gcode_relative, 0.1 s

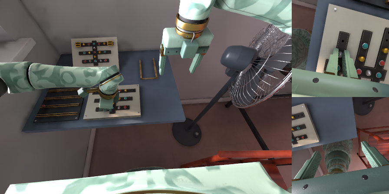R 419 -128 243, 0 0 -100, 0 -100 0, 90. L 421 160 27, 2 33 -94, 100 0 2, 11. Base. Camera 144 -6 507, 56 -4 -83, -8 -100 0

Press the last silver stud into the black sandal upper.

T2 G91 G1 X0.0 Y0.0 Z0.0 A0.0 B0.0 C0.0 S0.1
M100 (base) -0.1 0.1 0.0
